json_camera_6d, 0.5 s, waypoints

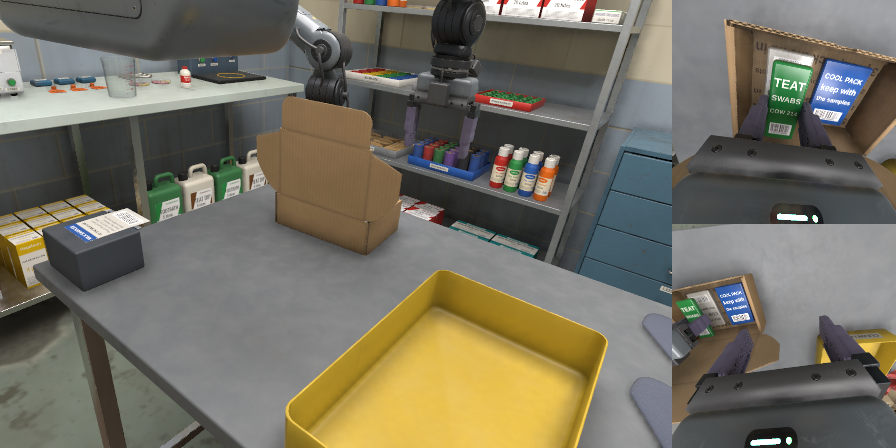R 185 -146 814, -8 89 45, 85 29 -44, 94. L -36 -79 981, -8 89 44, 85 29 -44, 44. Base. Camera 451, 7 -89 -45
{"right": {"position": [0.185, -0.146, 0.814], "rotation": [0.525, -0.343, 0.779, 0.847, 0.294, -0.442], "gripper": 0.094}, "left": {"position": [-0.036, -0.079, 0.981], "rotation": [0.524, -0.342, 0.780, 0.848, 0.292, -0.442], "gripper": 0.044}, "base": [0.000, 0.000, 0.000]}

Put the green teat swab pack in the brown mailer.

{"right": {"position": [0.184, -0.146, 0.814], "rotation": [0.526, -0.343, 0.778, 0.847, 0.295, -0.442], "gripper": 0.094}, "left": {"position": [-0.038, -0.039, 1.000], "rotation": [0.525, -0.346, 0.778, 0.848, 0.290, -0.444], "gripper": 0.059}, "base": [0.000, 0.000, 0.000]}
